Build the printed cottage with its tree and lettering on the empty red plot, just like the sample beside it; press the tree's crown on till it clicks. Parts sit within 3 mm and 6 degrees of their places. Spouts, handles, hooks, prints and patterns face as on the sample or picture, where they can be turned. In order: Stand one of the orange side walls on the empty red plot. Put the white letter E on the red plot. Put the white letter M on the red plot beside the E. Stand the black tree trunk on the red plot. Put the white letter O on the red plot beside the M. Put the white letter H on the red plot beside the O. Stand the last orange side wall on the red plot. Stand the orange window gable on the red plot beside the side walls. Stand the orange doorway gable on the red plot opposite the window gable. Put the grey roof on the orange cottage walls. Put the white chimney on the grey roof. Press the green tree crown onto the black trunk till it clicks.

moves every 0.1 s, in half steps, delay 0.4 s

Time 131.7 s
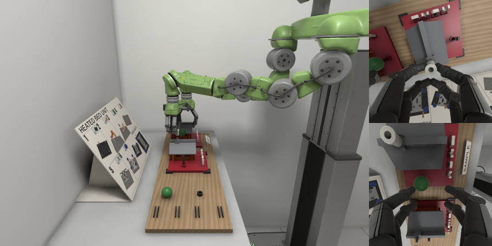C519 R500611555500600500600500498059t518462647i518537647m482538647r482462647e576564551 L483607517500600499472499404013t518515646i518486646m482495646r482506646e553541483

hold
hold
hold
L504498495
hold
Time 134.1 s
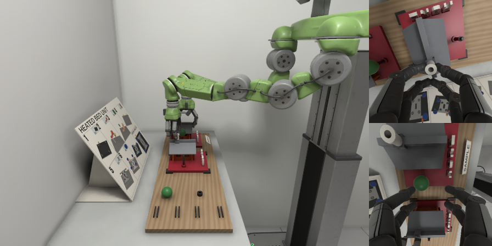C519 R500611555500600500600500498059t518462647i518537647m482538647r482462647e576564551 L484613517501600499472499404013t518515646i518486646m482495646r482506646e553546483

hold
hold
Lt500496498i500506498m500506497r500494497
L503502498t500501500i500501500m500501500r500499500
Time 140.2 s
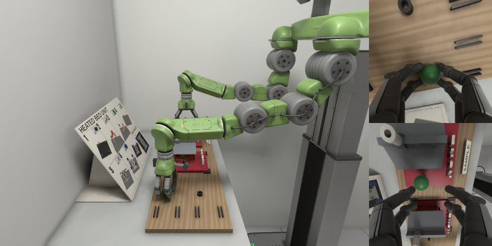C519 R500611555500600500600500498059t518462647i518537647m482538647r482462647e576564551 L479639439500600500471500404027t518522646i518478647m482478647r482521647e556566445

L531450587t500489496i500518493m500518493r500481492
L537452608t500488496i500519493m500519493r500480492
L538456617
L541460620
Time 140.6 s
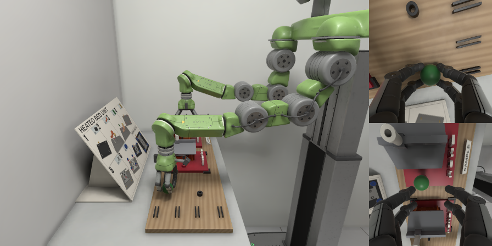C519 R500611555500600500600500498059t518462647i518537647m482538647r482462647e576564551 L480636441500600500472500404023t519519645i518480645m482481646r482519646e557565446

L540462618
L538466612
L535472602
L527486578
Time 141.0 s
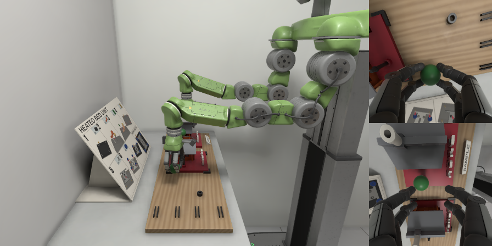C519 R500611555500600500600500498059t518462647i518537647m482538647r482462647e576564551 L487625465499600500472500404022t519519645i518481645m482481645r482518646e564564455

L518500549
L510506520
L504502505
hold
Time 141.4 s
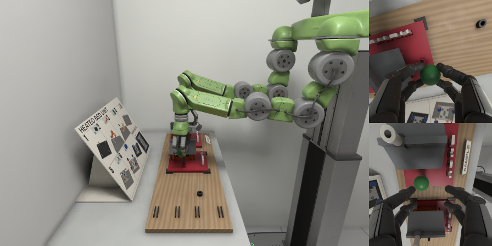C519 R500611555500600500600500498059t518462647i518537647m482538647r482462647e576564551 L494619487500600500472500404022t519519645i518481645m482481645r482518646e568561464

hold
hold
hold
hold
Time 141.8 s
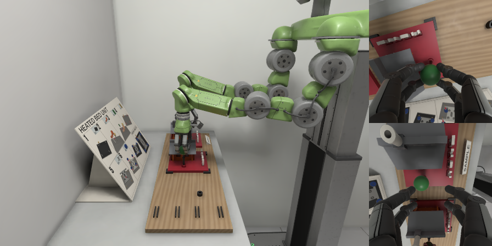C519 R500611555500600500600500498059t518462647i518537647m482538647r482462647e576564551 L495619492500600500472500404022t519519645i518481645m482481645r482518646e569561467

hold
hold
hold
hold
L503498498
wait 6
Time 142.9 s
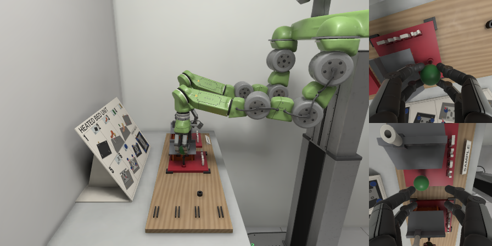C519 R500611555500600500600500498059t518462647i518537647m482538647r482462647e576564551 L495619492500600500472500404022t519519645i518481645m482481645r482518646e569561467

L503500498
L503506498
L503508498
L504510499
L504510499
L503510498
L503510498
L502510499
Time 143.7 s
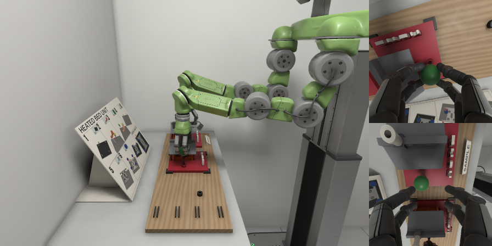C519 R500611555500600500600500498059t518462647i518537647m482538647r482462647e576564551 L495621491500600500471500404022t519519645i518481645m482481645r482518646e569561467

L502508499
L503508498
L506510498
L506514498
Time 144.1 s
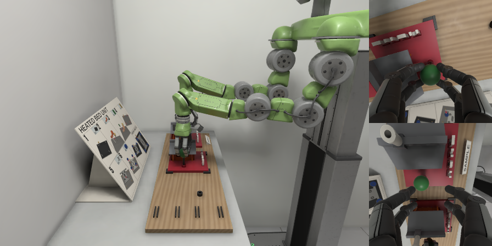C519 R500611555500600500600500498059t518462647i518537647m482538647r482462647e576564551 L496623491500600500472500404022t519519645i518481645m482481645r482518646e569563467

L506518498
L505522496
L505526496499500498500t499488496i501518494m501518494r501480493
L508530497i501518494m501518494r501481493
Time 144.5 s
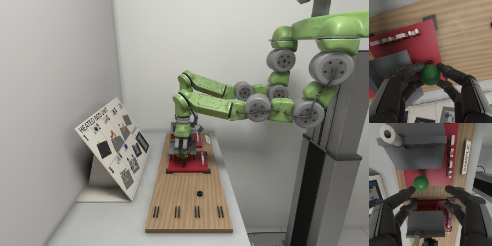C519 R500611555500600500600500498059t518462647i518537647m482538647r482462647e576564551 L496624491500600500472500404022t519518645i518481645m482481645r482518646e569563467

L509532496
L509536496
L509538496
hold
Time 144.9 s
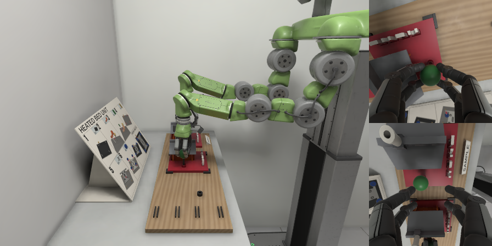C519 R501611555500600500600500498059t518462647i518537647m482538647r482462647e576564551 L495625492499600500471500404021t519518645i518481645m482481645r482518645e569564467

hold
hold
hold
hold
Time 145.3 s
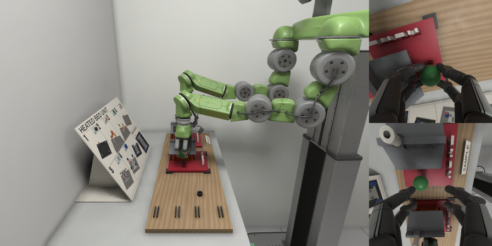C519 R501611555500600500600500498059t518462647i518537647m482538647r482462647e576564551 L496625492498600501471500404021t519518645i518481645m482481645r482518645e569564467

L508526494t500494498i500509497m500510497r500490497
L506518495t500501500i500501500m500501500r500499500
L505510496i500499500m500499500r500501500
L503504498t500501500i500499500m500499500r500501500
L502498499t500502500i500498500m500498500r500502500
Lt500503500i500498500m500498500r500502500
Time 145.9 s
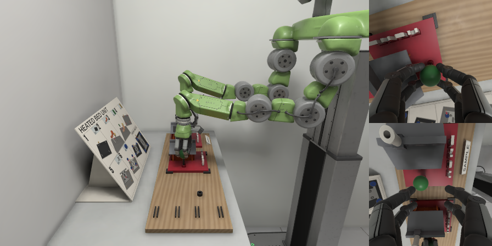C519 R501611555500600500600500498059t518462647i518537647m482538647r482462647e576564551 L496625492499600500471500404021t519518645i518481645m482481645r482518645e569564467

L507500500m500498500r500502500
L504502499i500498500
Li500499500m500499500r500501500
L502502499t500504501i500496501m500496501r500505501
